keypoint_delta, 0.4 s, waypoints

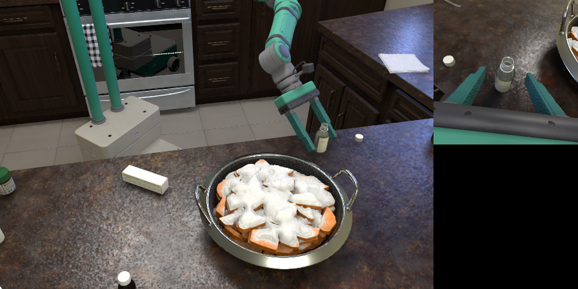R 297 692 848, 48 64 -60, -78 0 -62, 83. Camera 733, 0 64 77, 100 1 0

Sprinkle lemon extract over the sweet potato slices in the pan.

R499501499437500451562501551
